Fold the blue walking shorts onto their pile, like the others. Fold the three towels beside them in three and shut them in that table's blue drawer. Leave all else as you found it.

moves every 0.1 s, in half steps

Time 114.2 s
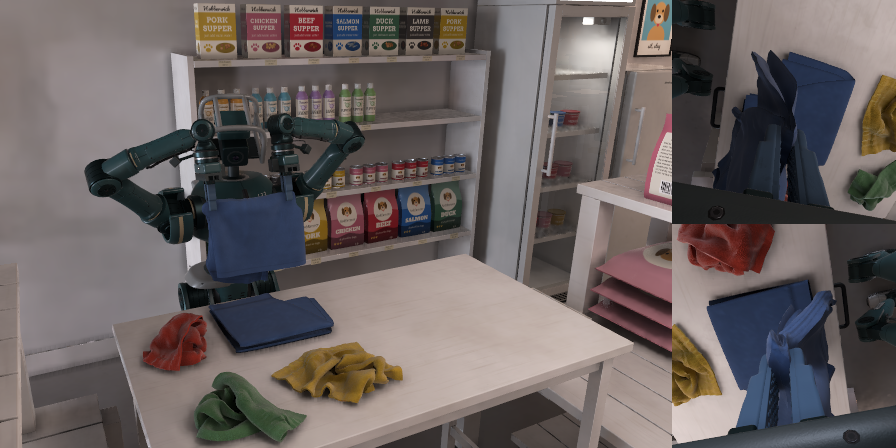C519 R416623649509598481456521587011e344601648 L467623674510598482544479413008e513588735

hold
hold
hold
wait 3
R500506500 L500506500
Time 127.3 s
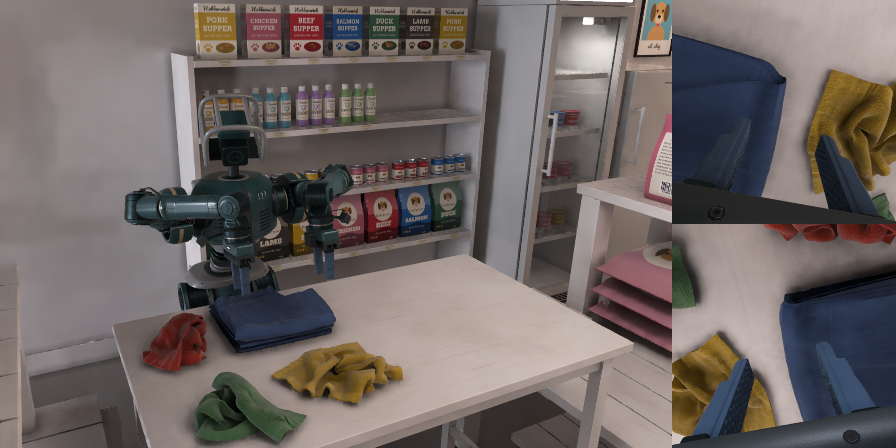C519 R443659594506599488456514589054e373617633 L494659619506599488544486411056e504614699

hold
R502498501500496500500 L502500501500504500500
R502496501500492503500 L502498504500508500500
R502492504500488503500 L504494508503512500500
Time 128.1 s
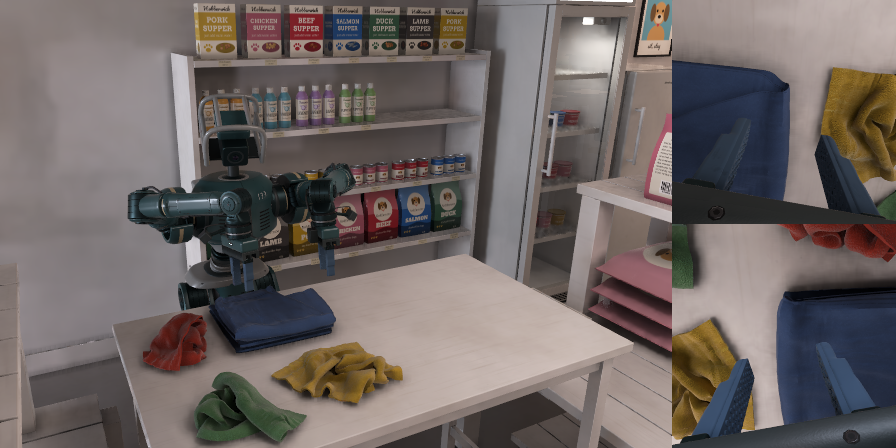C519 R444656596505599490439511579054e375617633 L496657622505599490526489404056e505614700

R503488507502474504500 L506490512506524499500
R501488506501476506500 L505490513506524499500
R501488506501476506500 L506490512504524498500
R501488506501476506500 L506492512504524498500
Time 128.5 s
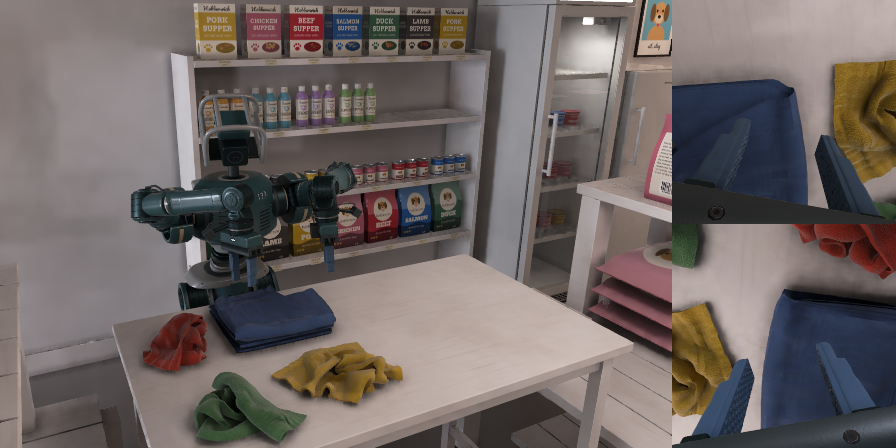C519 R444653597503600492426508566054e377616634 L497655624505600492509492401056e506613701

R503488507502476504500 L503492512506524499500
R503490507502476504500 L502492511506526499500
R501490506502476504500 L502492511506524499500
R501490506501476506500 L500492510506524499500
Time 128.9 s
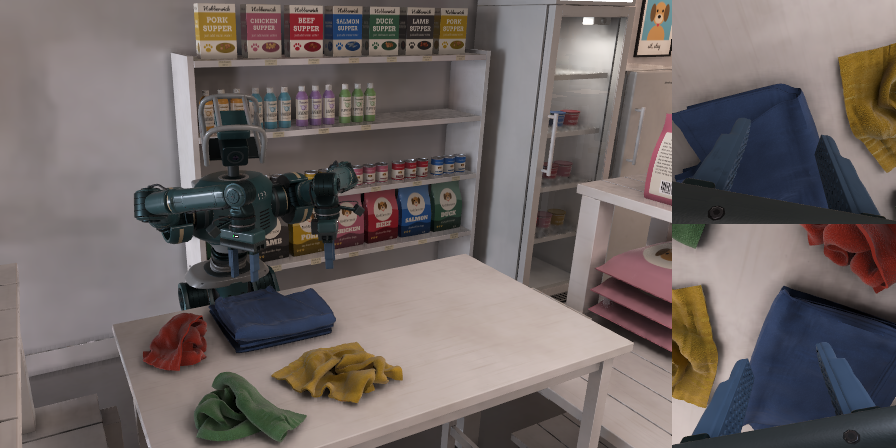C519 R445651598501600494415504552054e379616634 L498653627505600495491496401056e507613702

R501490506501474506500 L500494510506524499500
R501490506501474506500 L500494510506524499500
R501492506502476504500 L499496509506524499500
R500492507500478503500 L497494508503524500500
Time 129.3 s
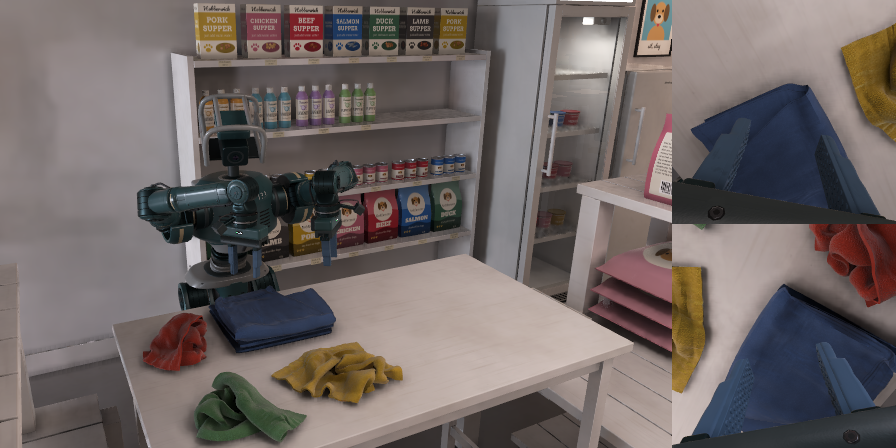C519 R445649600499600495407501536054e381615635 L498652629505600498473499404056e507613702

R500492507499480502500 L497496508501526498500
R500492507497480500500 L498496506500526497500
R500494507497482500500 L497496508500524497500
R500494507496484502500 L495496507500524497500
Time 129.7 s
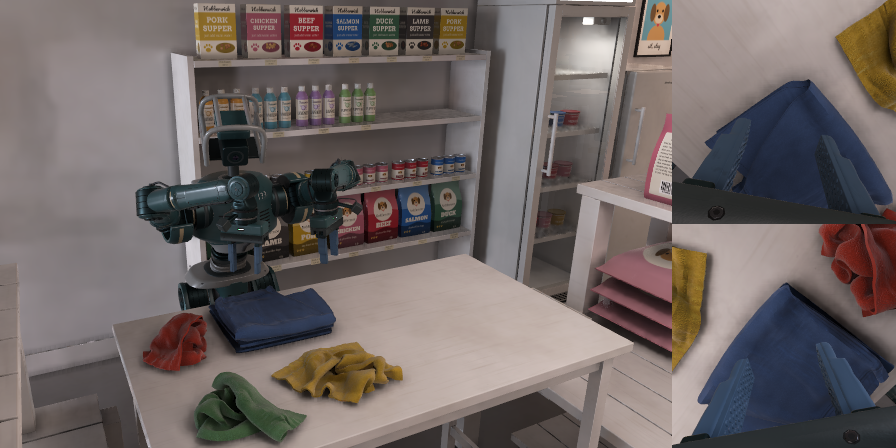C519 R445648601499600493403501523054e380614635 L497651630506600496456500410056e509612704

R499492509496484502500 L495496507498524499500
R499492509496484499500 L497496508498526499500
R499494509496484499500 L497496508498526499500
R500494507497484500500 L495496507500524497500
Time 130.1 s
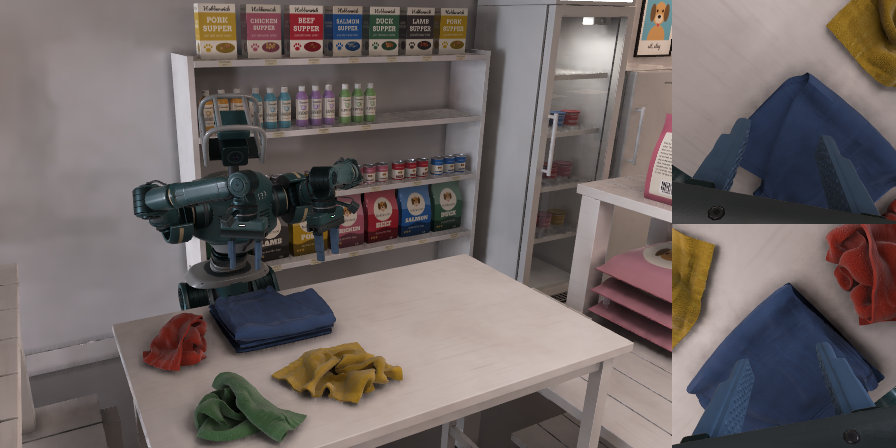C519 R445646603500599489401501511054e378613635 L496650632506600494440499420056e511611706

R500494507497482500500 L495496507500524497500
R499494509496482499500 L495498507498526499500
R497494510496484499500 L497498508498526499500
R497496510497484500500e489490505 L497498508498524499500
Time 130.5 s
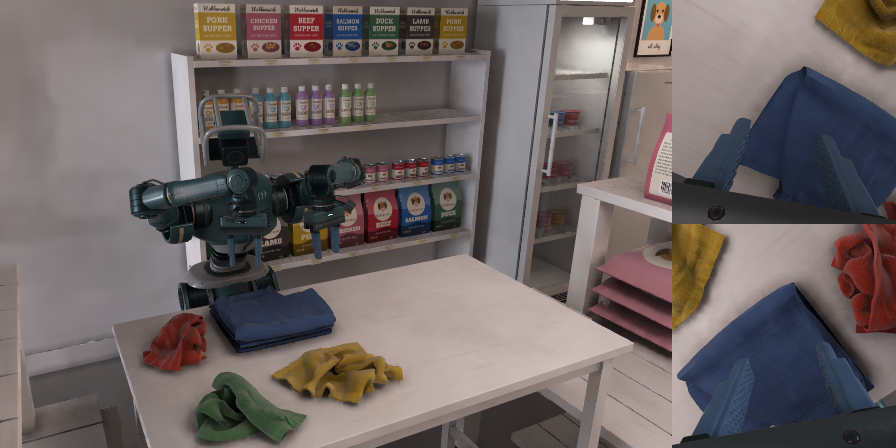C519 R445645605501599487400501499054e376613635 L495649634507599492426499433056e513611708

R499496509497484500500e489492505 L495498507498524499500e506492512
R499496509496484499500 L495498507500524497500
R497496510496484499500 L497498508498524496500
R497496508497484500500 L497498508498522499500
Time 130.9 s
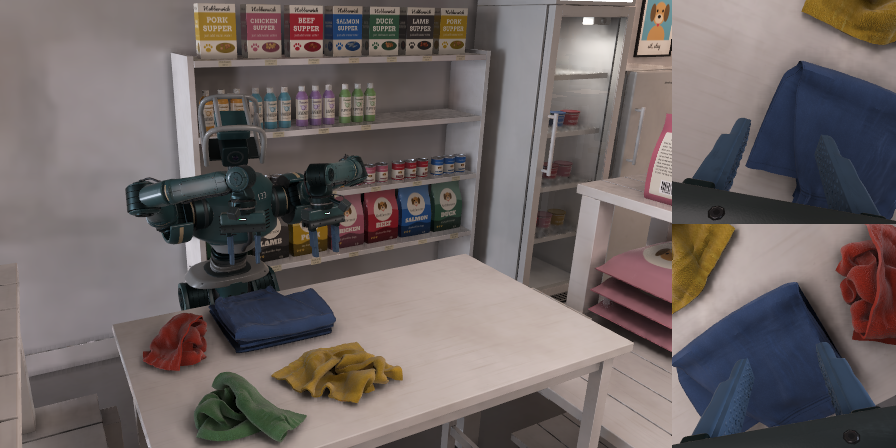C519 R444644607503599484401501487054e373612636 L495649635507599489416500446056e515610710

R500496507497486500500 L498498506498520499500
R498498506497490500500 L498500503498514499500
L498502503500510500500
R499500502500498500500
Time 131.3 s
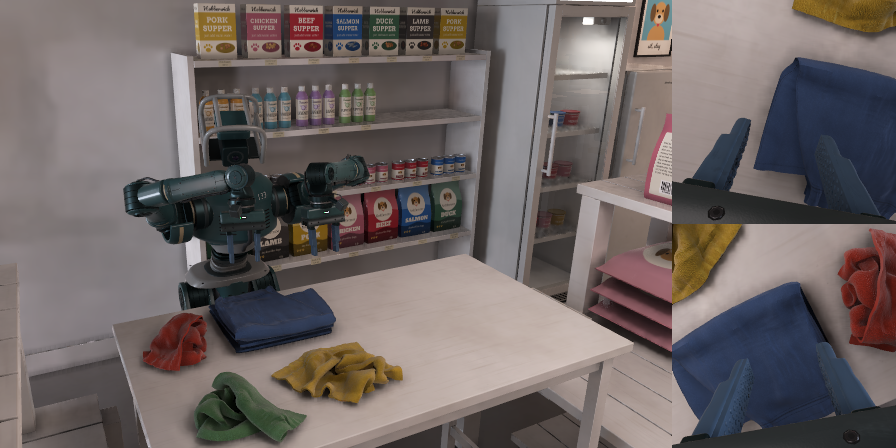C519 R444644608504598483402500481054e372612636 L494649636506599488411500455056e517610711

L500500500500502500500
hold
L500500500
B501500500
B510498497
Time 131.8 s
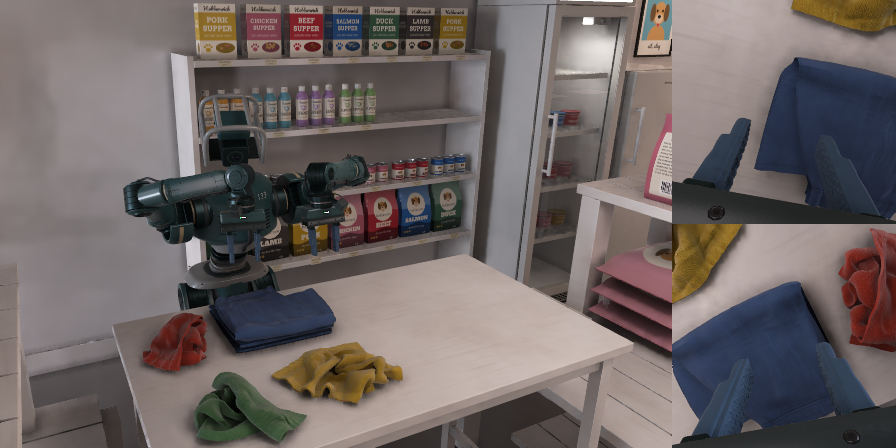C519 R444644608504598483402500480054e372612636 L494649636506599487411500455056e517610711

B524496493
B539493488
B547491486
B545491487
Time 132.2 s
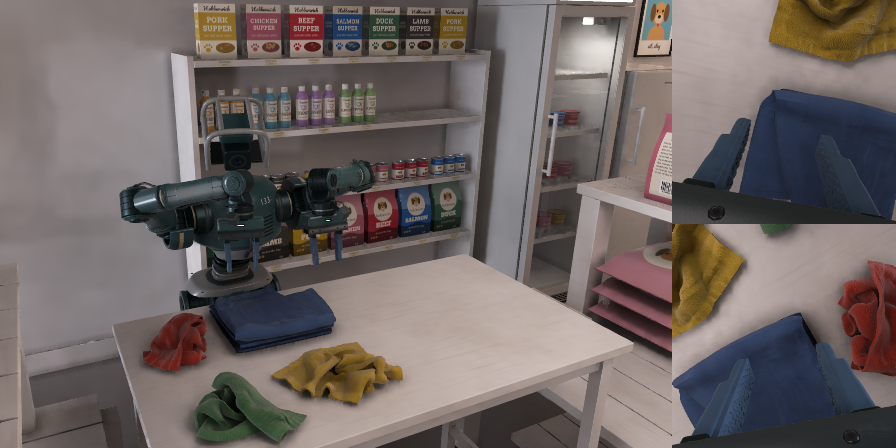C519 R445644591503598483401500484054e373612624 L496649617506599487409500458056e520610695

B534493490
B517497495
hold
hold
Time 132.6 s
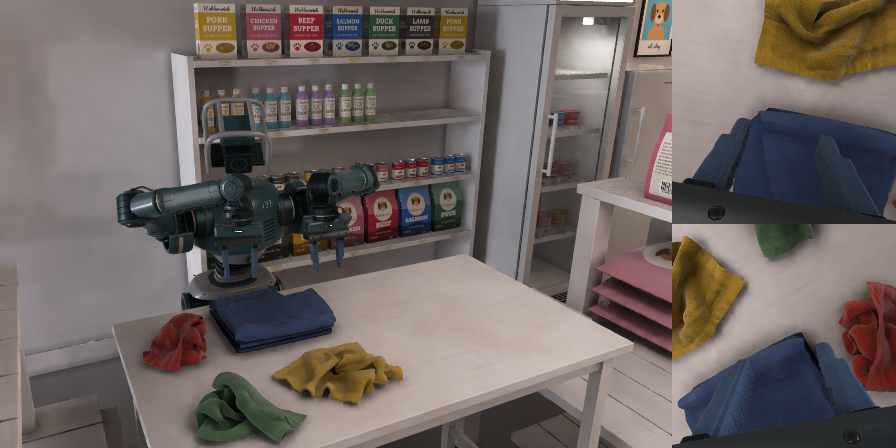C519 R445644584503599483401500485054e374612615 L496649610506599487409500460056e522610684

hold
hold
hold
hold
R501502498500502500500 L503502500500496500500
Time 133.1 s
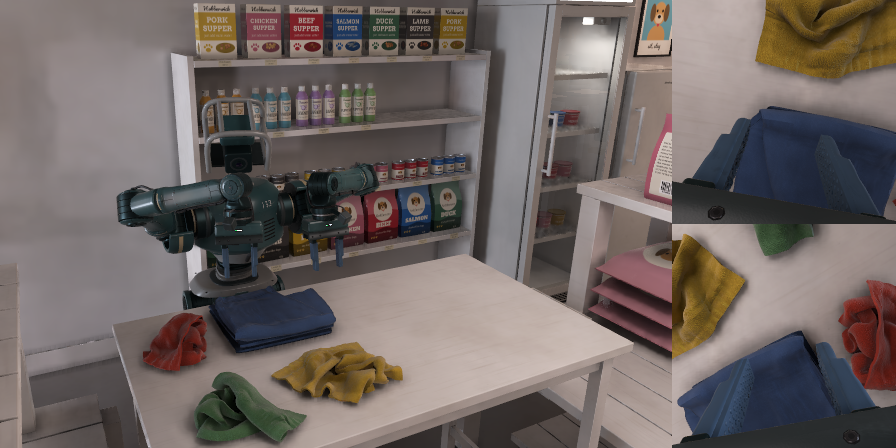C519 R445644585503598483401500485054e374612616 L496649610506599487409500459056e522610684

R505508496501504498500 L504506498500492500500
R507512493501508498500 L507512497500488503500
R510514493501510498500 L508516496500484503497
R513518489502512497500 L511518495499478504500
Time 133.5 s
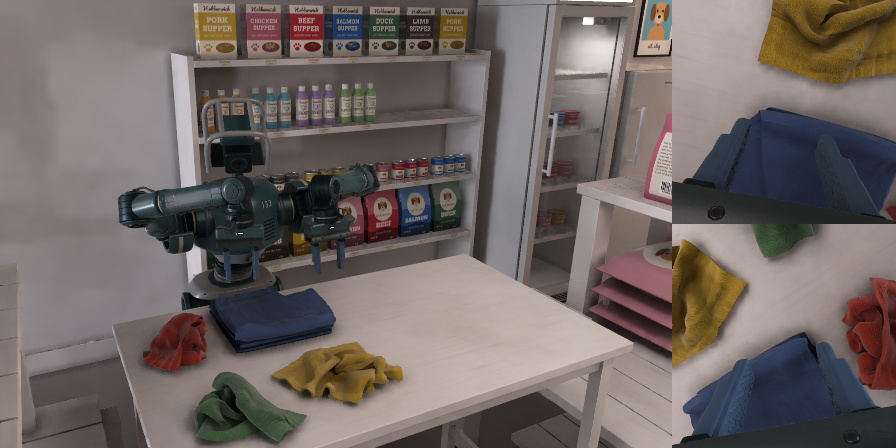C519 R446646583503599483401501490054e376613615 L498651609505599488412499452056e523611684

R514522488502512497500 L511518495498476503500
R514522488504512498500 L511520495499476502500
R515522489502514497497 L511520495500476503500
R515522489502514497500 L512520494499474504500
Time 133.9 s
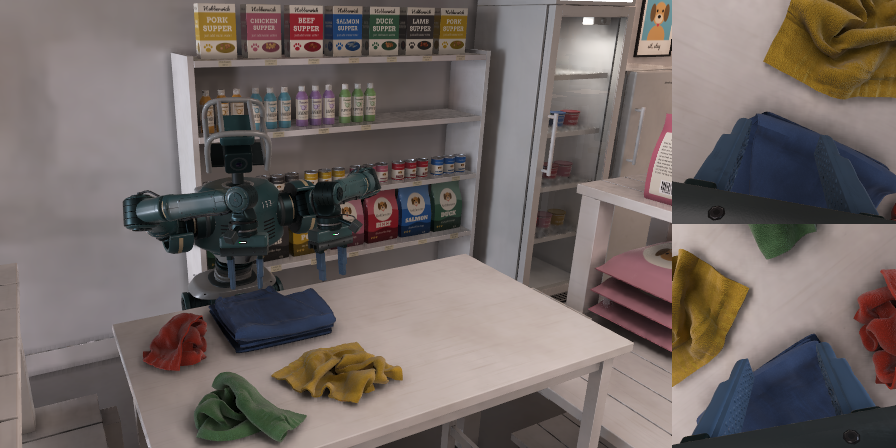C519 R449651581503599485400503499053e378615614 L500655608505599488422497437053e524613684

R514524488502514497500 L512522494499474504500
R513522489502514497500 L512522497500476503500
R513524489502514497500 L511522495500476503500
R514524488502514497500 L511520495498474503500
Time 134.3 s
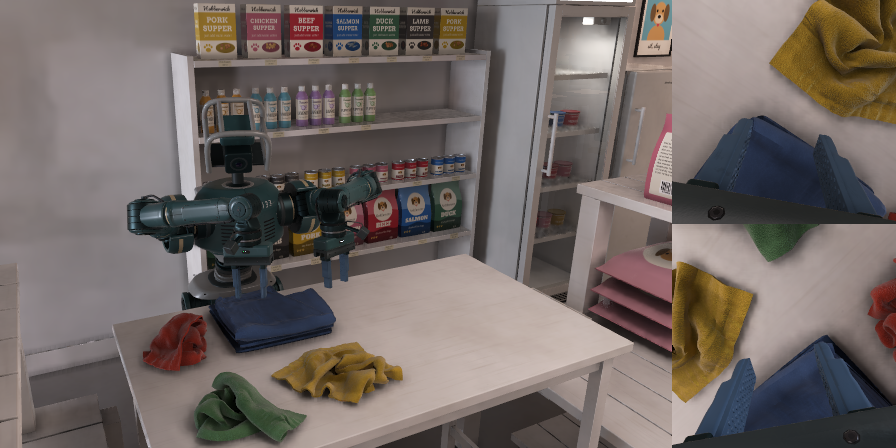C519 R452655578504599487401506510051e381617613 L502660607505599490435495424053e524615683

R514524488502512497500 L512522494498474503497
R513524489502512497500 L511522495500476503500
R513524489502514497497 L509522494500476503500
R514524488502514497500 L509522494499476504500
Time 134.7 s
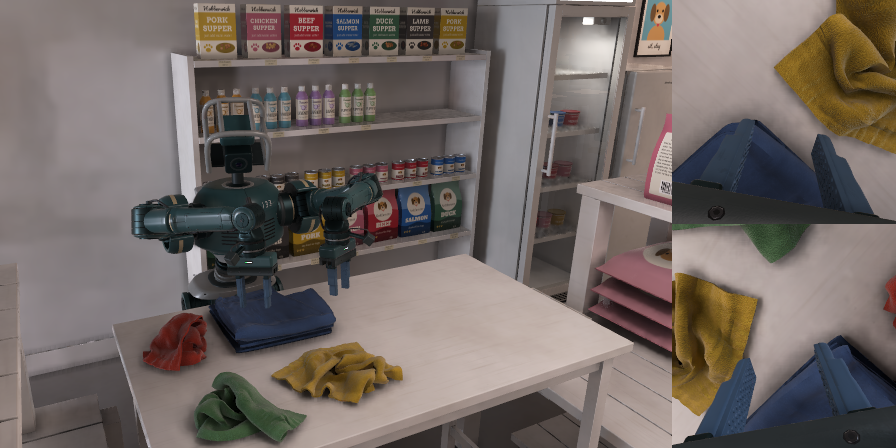C519 R454661576505599488402508519048e384620613 L504664606504599490450493413050e525617682

R513524489504514498500 L511522495499476504500
R513526489504514498500 L509522494499476504500
R513524489502514497500 L509522494500474503497
R513526489502514497500 L509522494500474503500e498504499
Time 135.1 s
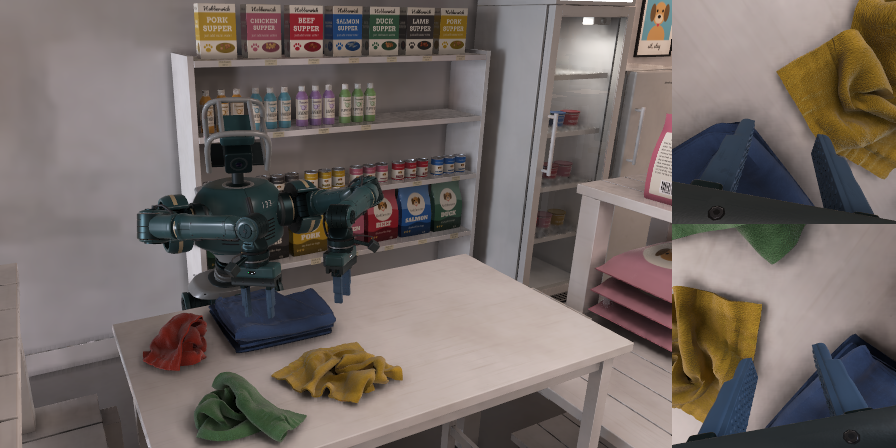C519 R457666573506599490405509529048e387623612 L506669605503600491467492406047e525619682

R513526489502514497500 L509524494498476503500
R514526488502514497500 L506522495498476503500
R513526489502514497497 L506524495500476503500
R513526489502514497500 L507524493499476502500
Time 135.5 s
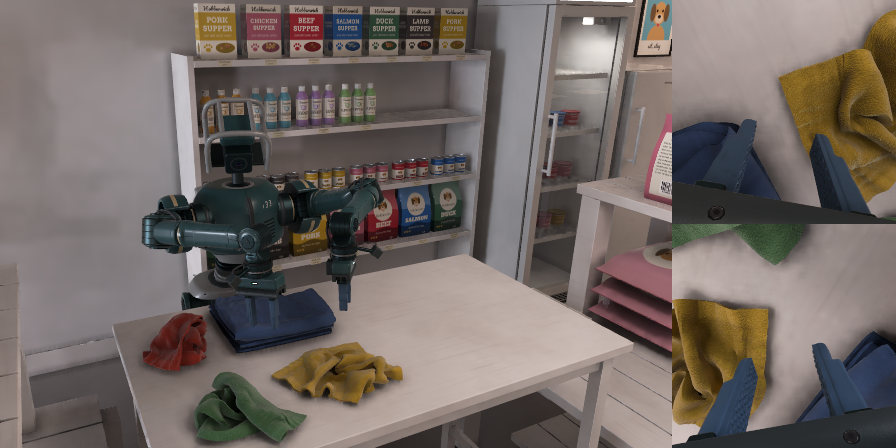C519 R460671571507599491409510539047e390626612 L508674603502600491485491402047e525621681

R513526489500516497497 L507524493497476500497
R513526489500516497500 L508522496497474500500
R511526491500516497500 L508524496496474502496
R511528488501516496500 L506524495496476502500
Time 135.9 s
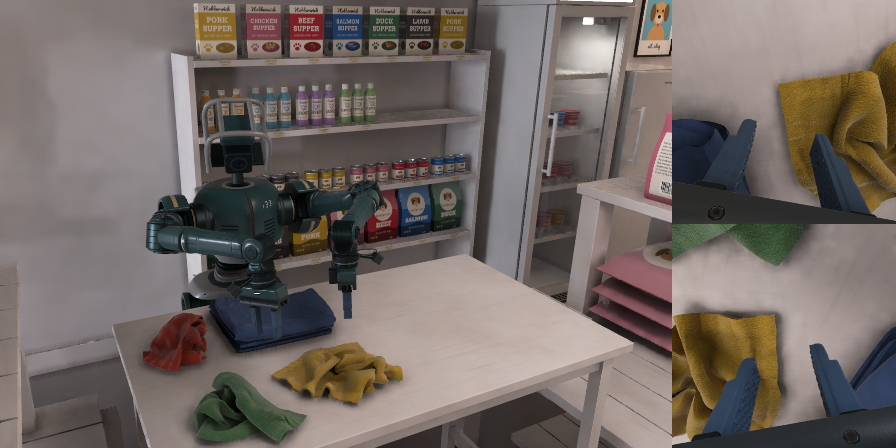C519 R462677569508599491414512550044e392629611 L509679602503599490503489401047e526623681

R513528489501516496500 L506524495497476500500
R511528491500516497500 L506524495497476500500
R511528491500516497496 L507524493497476500497
R511530491501518496500 L507526493497476500500
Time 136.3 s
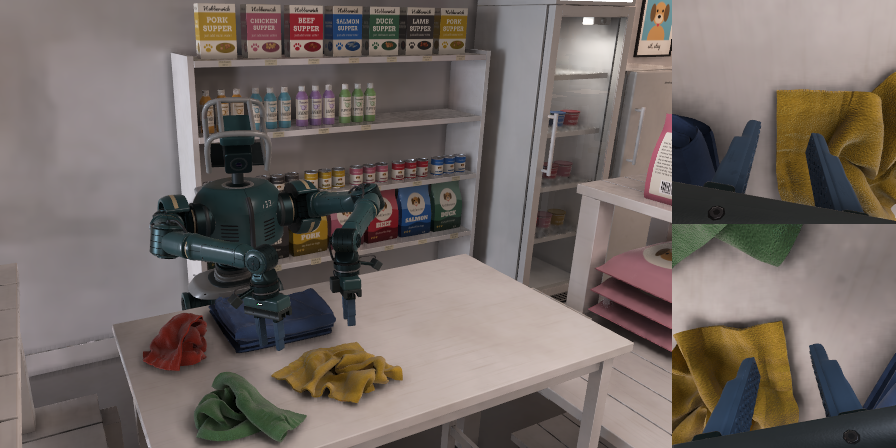C519 R465683567510599490421514559040e395632611 L511684601504599488521488403040e526625680

R511528488501516496500 L506526495497476500500
R510526490501514498500 L503522495496478502500
R509524494501512498500 L503518495497480500500
R508518496500510497500 L504514498499484502500
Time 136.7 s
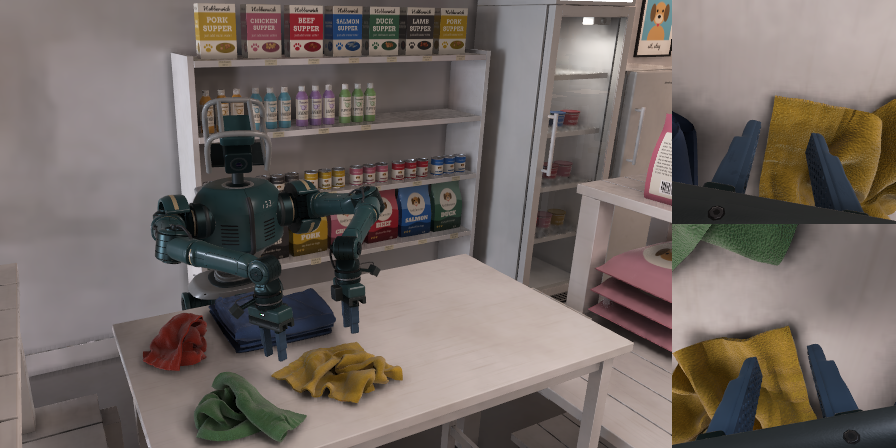C519 R467688565511599489428515568040e398635611 L512689600506599487537486408040e526627679

R503512495500508497500 L502510497499490502500
R501506498500504500500 L501506498
L500502500500498500500
R500500500
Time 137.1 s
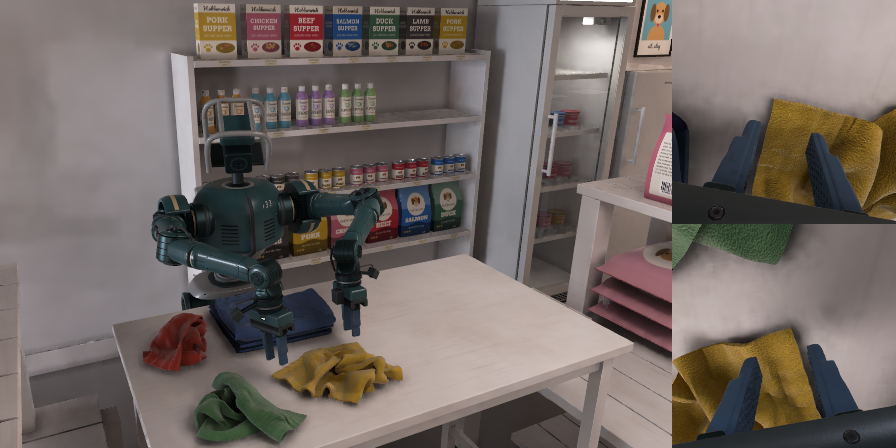C519 R467690564511599489431515570040e398636611 L512690599505599487541486410040e526627679

hold
L500500500
R501504498 L501504498
R502510497500498500500 L501510498
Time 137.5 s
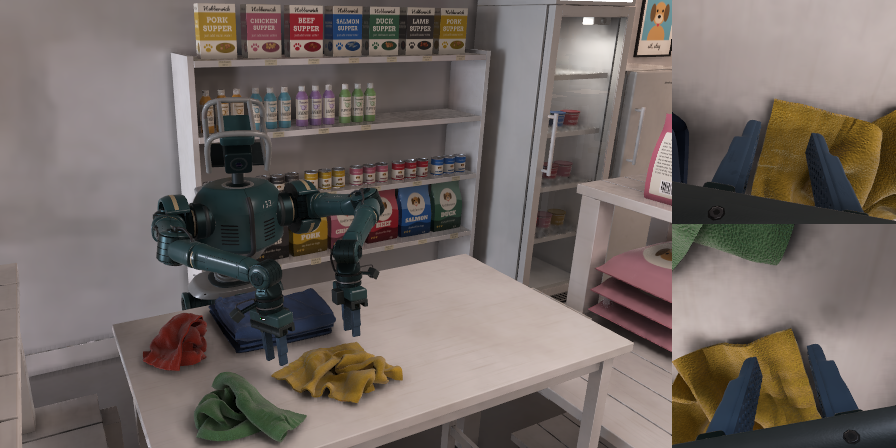C519 R467691564511599489431515570040e398637611 L512691599506599487542486410040e526628679

R504516498500496500500 L501518498
R504520498500496500500 L502522497
R505524496502496501500 L502524497
R503526495502494501500 L502524497
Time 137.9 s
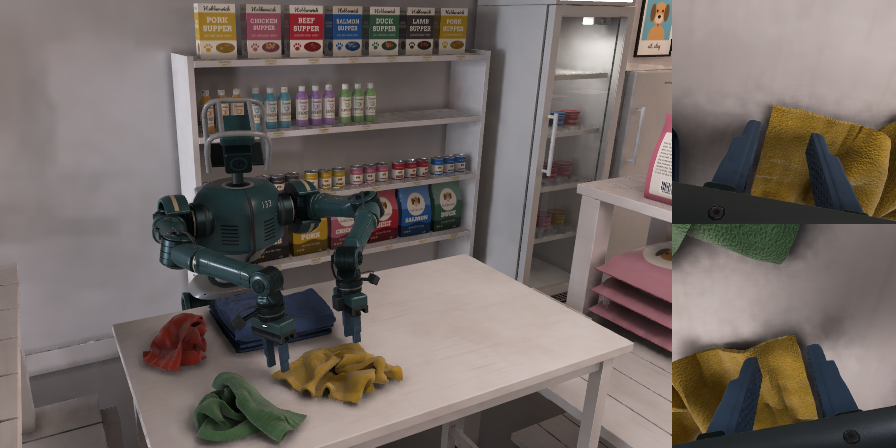C519 R468695563511599490428515568040e400639612 L513695599506599487542486410040e526630678

R505524496 L502524497e496506495
R505522496500496500500 L502522497
R504518498499496502500 L502516497
R502512497499496502500 L501514498
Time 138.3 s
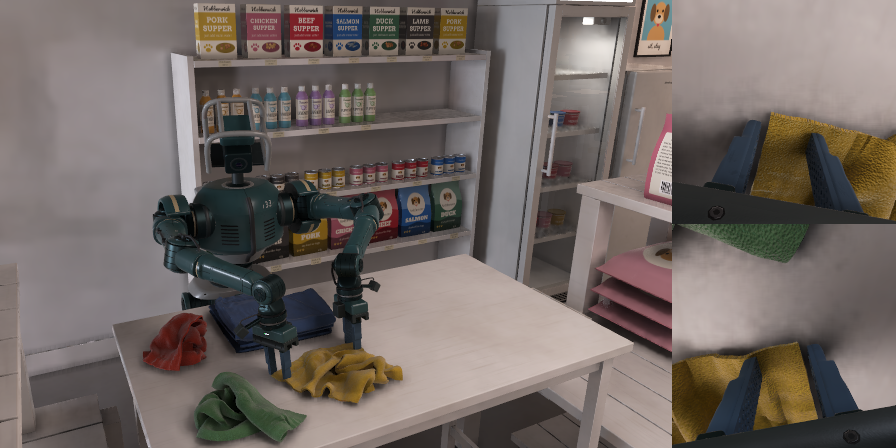C519 R469700563510599490426514566040e402642612 L513699598505599487542486410040e526631677

R501506498500498500500
R501502498500500500497
R500500500500500500496
hold
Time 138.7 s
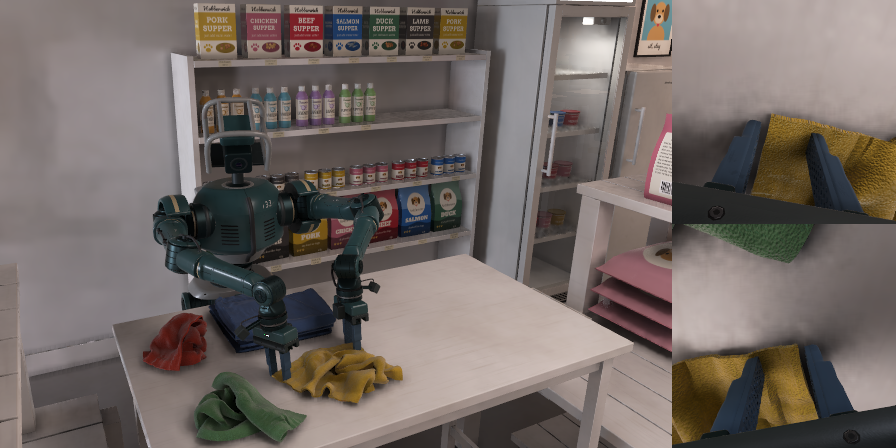C519 R469700562510599490425514565036e403642613 L513700598506599487542486410040e525632677

R500500500500500500503
hold
hold
R500502500500500500496 L501502498500500500495
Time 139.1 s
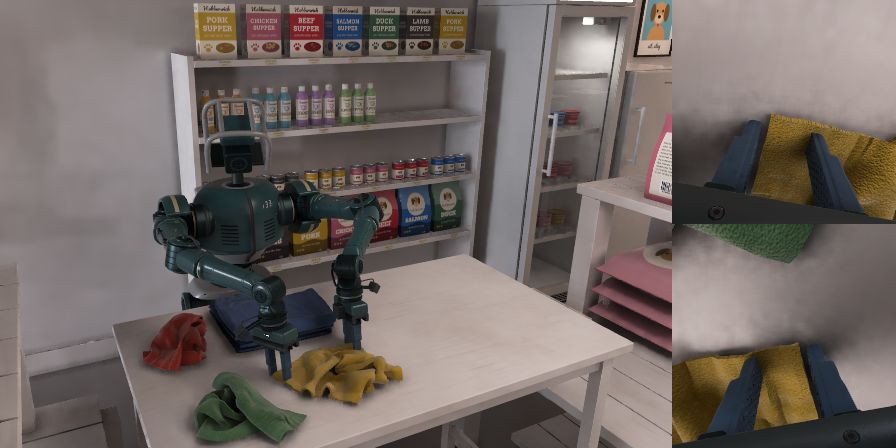C519 R469700562510599490426514565039e403642613 L513700598506599487542486410040e525632677

R503502500500500500490 L502504497500500500490
R504504498 L502504497
R504504498500500500497 L502506497500500500485
R502504497 L502506497
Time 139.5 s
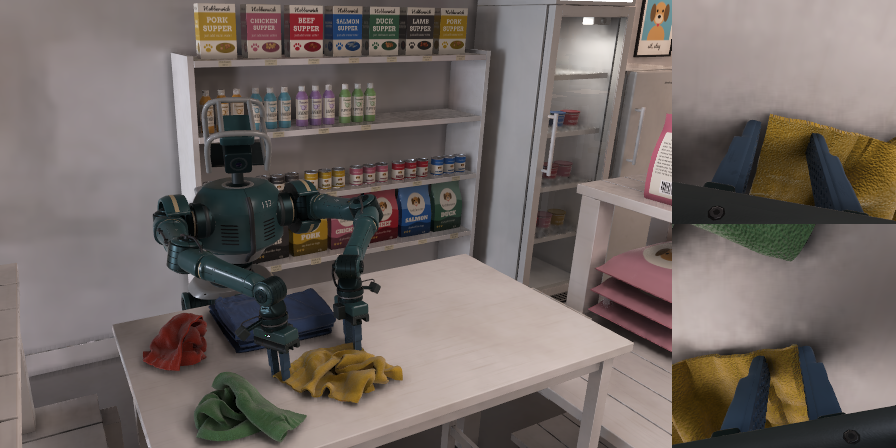C519 R470700562510599490426514565026e404643613 L513700598505599488542487410035e525632677

R502504497500500500495 L503506495498500499481
R503504495 L503504495
R503504495500500500495 L503504495498500499495
L502502494
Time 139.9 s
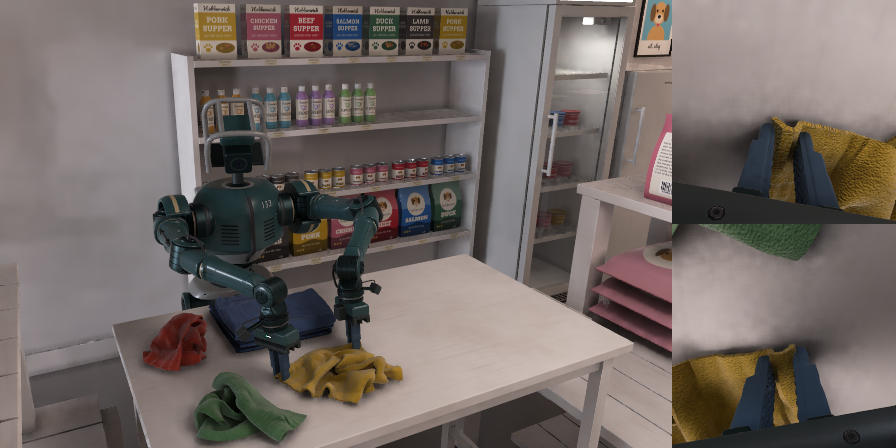C519 R470700561510599490426514565016e406643613 L514700597506599487541486410017e525633676

R501502498500500500496 L501502496501500498495
R502502497 L501502496
L502502497
L501502498
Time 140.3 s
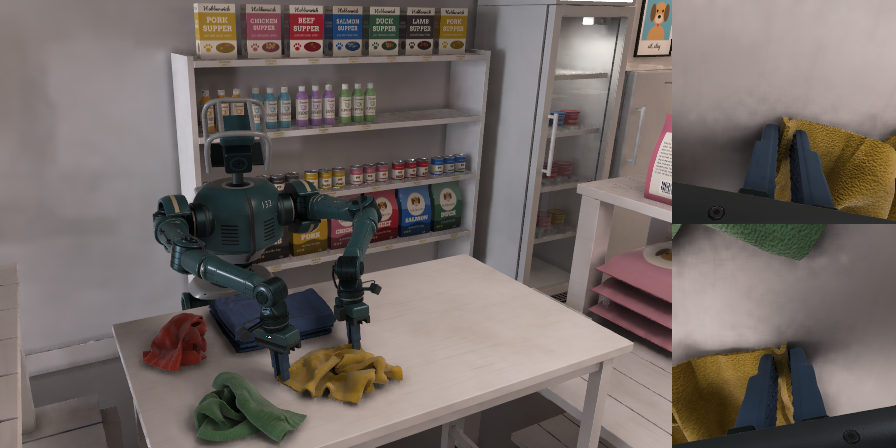C519 R471700561511599490426514565012e406643614 L514700596506599487541486410012e524633676

R501502498
R501502498502500501494 L500502500500500500494
R501504498502500501494 L501502498500500500494
R500504500
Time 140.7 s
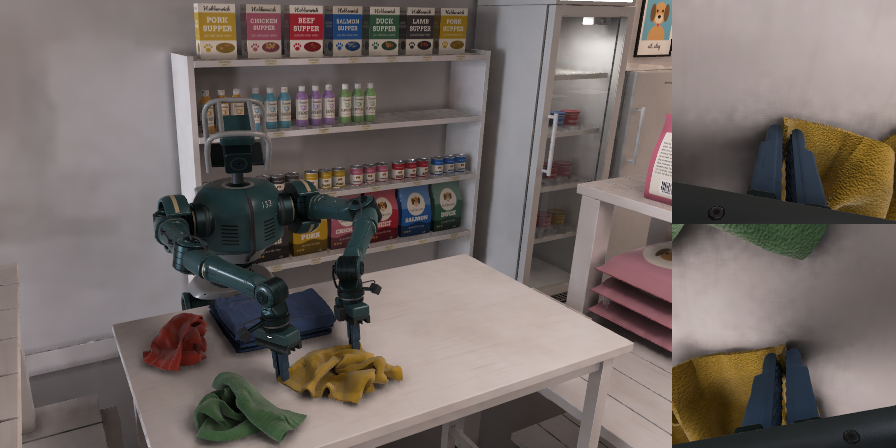C519 R471700561510599491426514565006e408644614 L514700596506599487541486410006e524633676

hold
R500504500500500500500
R499504502500500500490 L500502500500500500490
hold
hold
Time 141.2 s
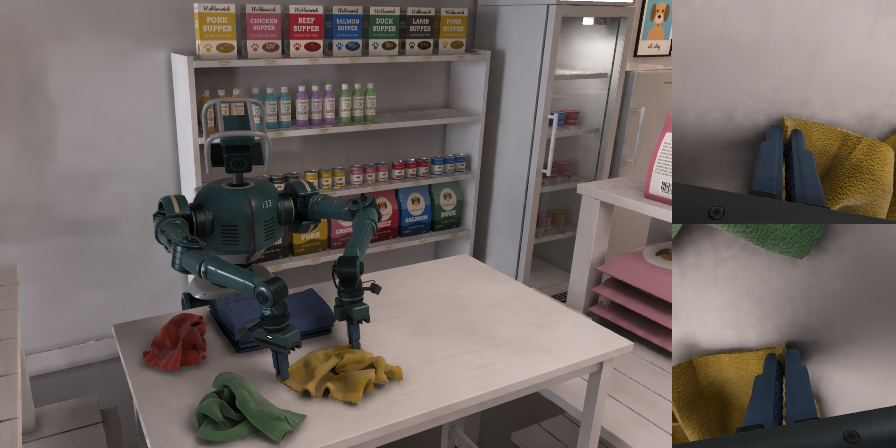C519 R471700561511599490426514565005e407643614 L514700596506599487541486410005e524633676

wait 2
R499494502500502500500 L501492498
R498482503498506499500 L501480498498500499500
R495464504497510498500 L503464495496500499500
R494448505496512495500 L503450495494498498500
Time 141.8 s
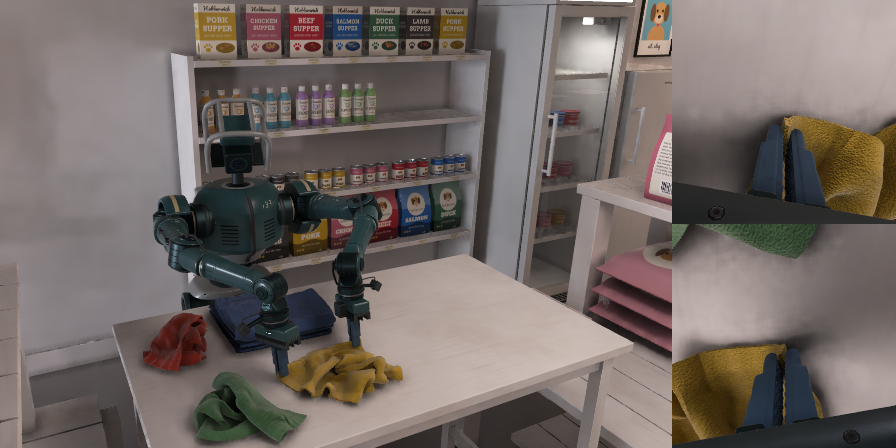C519 R470697562511599489428515568005e404641613 L514697596507599486541484410005e524631676

R493436507495514494500 L505438493492498497500
R494432508495516494500 L505430493492498497500
R494430508495516494500e471454499 L505428493491498496500
R494428508493514493500e473452500 L503428495491498496500
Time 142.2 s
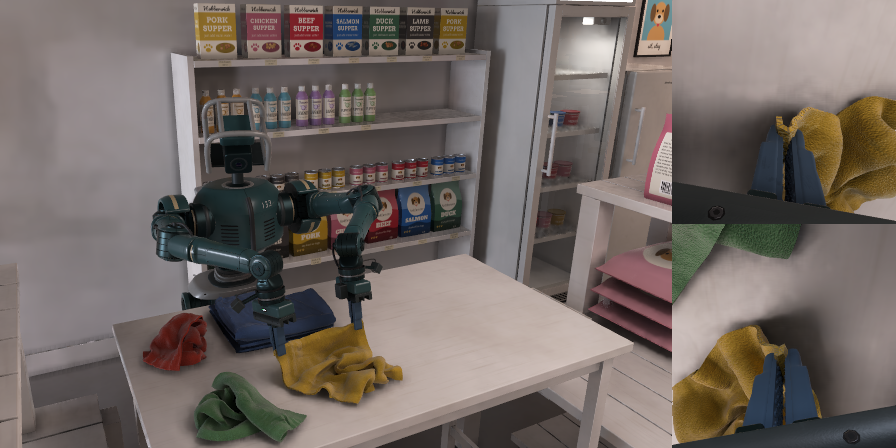C519 R469683563514598483437521574005e398632612 L515683594509598480542478412005e525624679

R493428507490514493500 L504428498490498493500
R493428507490514493500 L504428498490500493500
R493428507492514494500 L504428498489500495500
R494430505492514494500 L504428498489498495500
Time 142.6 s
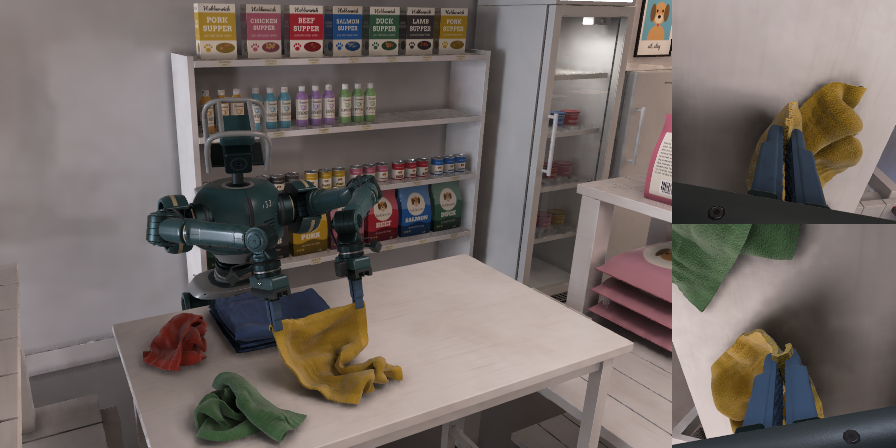C519 R468668565516596475445529578005e392623613 L516668594513596474542470414005e524617682

R494430505490514493500 L503428500489498495500
R493428507490514493500 L503428500489500495500
R493428507490514493500 L503428500489500495500e492466514
R494428508490512493500 L503428500489498495500e489466512
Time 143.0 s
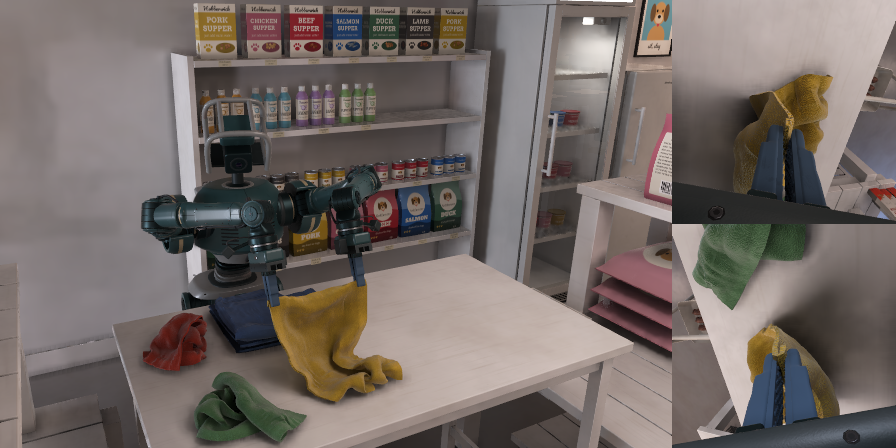C519 R466653566518593467455537581004e389616615 L516652594517593466541462417005e524611685

R494428508490508493500 L503430500491498496500e488468513
R494428508491504496500 L502430501491500496500
R494430508491502496500 L499428504492500494500
R496430509491500496500 L498428506492500494500
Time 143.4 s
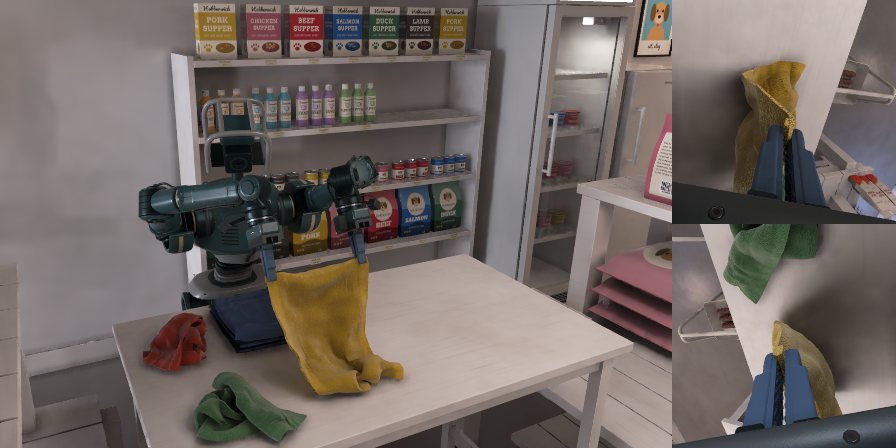C519 R465638568520590460460545580004e387609618 L517637595520590461540456420005e521604688

R493428510491500496500 L495428507491500496500
R494428508492500494500 L497428508491500496500
R496428509492500494500 L497428510491500496500
R495430511491500496500 L495430511492500494500
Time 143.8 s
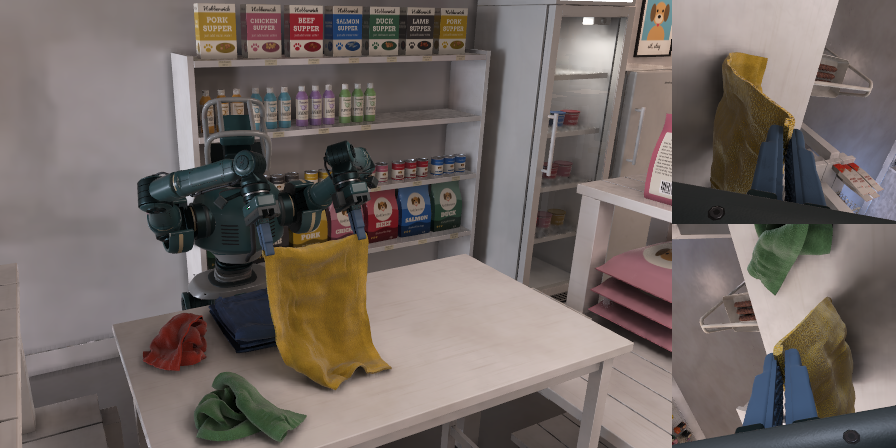C519 R464622570523586455461551577004e386604621 L516622596522586455539450423005e519599690

R495436511492500497500 L495436511492500494500
R494444508492500497500 L496444509492500497500
R497458505495500497500 L497460508494500498500
R498472503497500498500 L498472503
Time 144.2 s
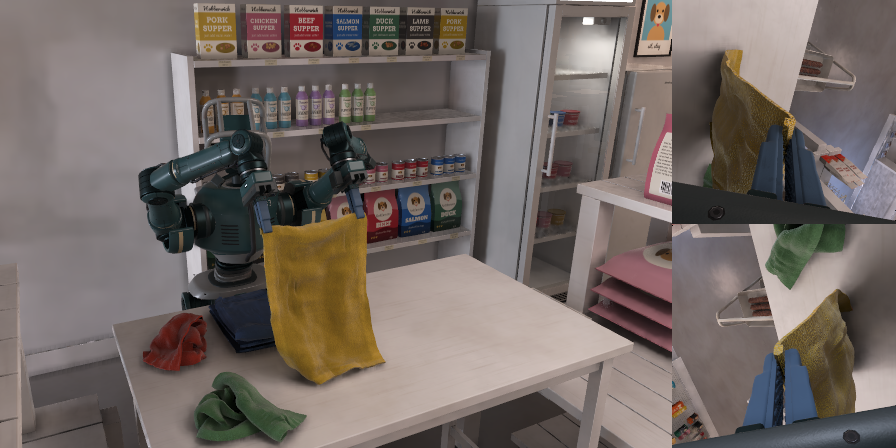C519 R462611572525583451462555574004e387599625 L515611599524583451538445425005e516595693

R499486502 L499484502498500499500
L498494499498500499500
R501500498 L500500500
hold
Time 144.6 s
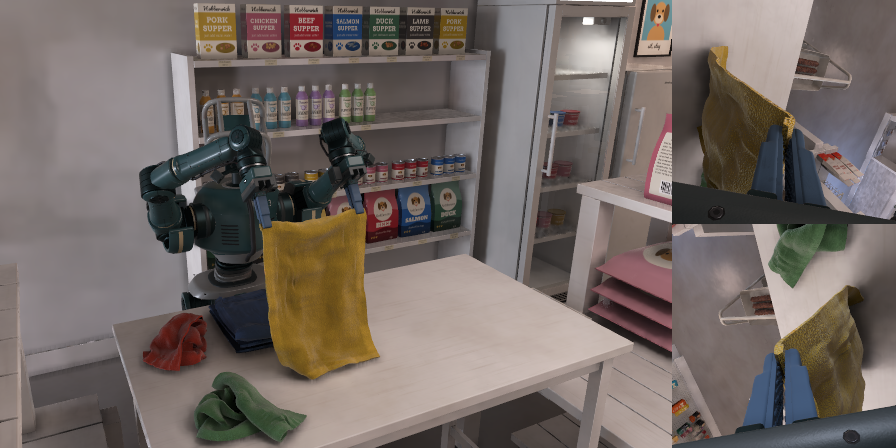C519 R462609572525583450463556574004e387599625 L515609599525583450537444426005e515595693

hold
hold
hold
R500498500 L500498500
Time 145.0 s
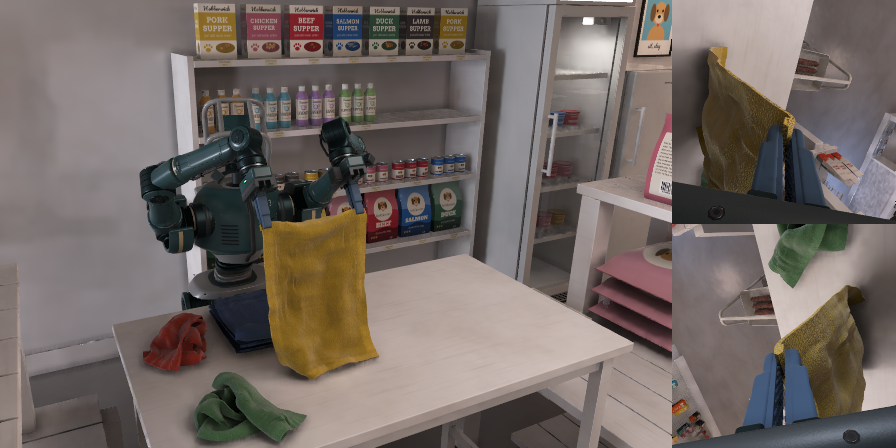C519 R462609572525583450463556574004e387599625 L515609599525583450537444426005e516595693

R500488500e498484503 L500490500e497486500
R500474500e498470503 L500476500e497472500
R499462502e497460500 L500460500e497460500
R499452502498500499500e500456503 L500450500e497456498
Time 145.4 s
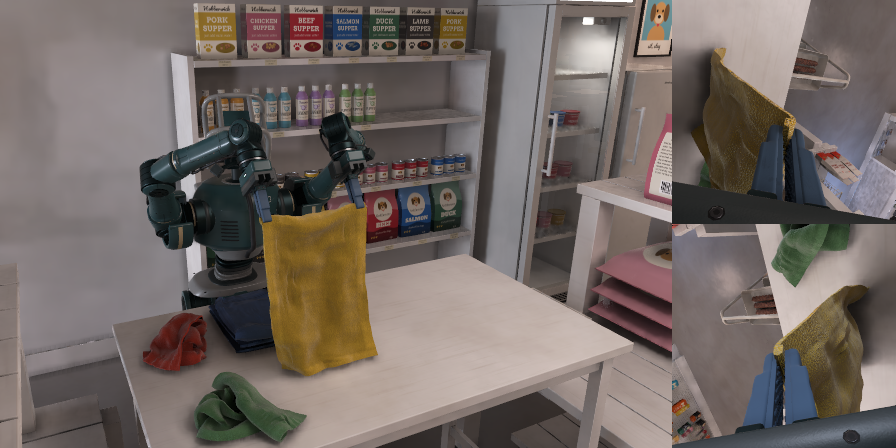C519 R462604572525583450463556574004e387593626 L515604599525583450537444426005e515590693

R500446500e505454503 L500446500e493456495
R500450500e505456503 L500450500e495458497
R500460500e502460501 L500460500e500460500
R500464500e498462499 L500464500e502462501
